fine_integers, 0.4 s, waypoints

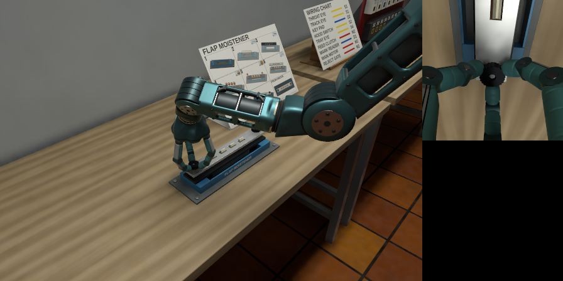R 496 272 78, 0 1 -100, -96 28 0, 24, tips 0 -20 151, 17 10 152, -17 10 151. Base. Camera -81 563 590, 71 -43 -56, -55 -84 -5
49604,27175,7840,-18835,25108,67,2381,0,-2046,15144,1735,1002,15155,-1743,1007,15123,0,0,0

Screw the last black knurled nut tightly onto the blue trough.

49658,27259,7832,-6746,30703,24,902,0,-1115,14765,564,276,14594,-547,316,14556,-2,0,2
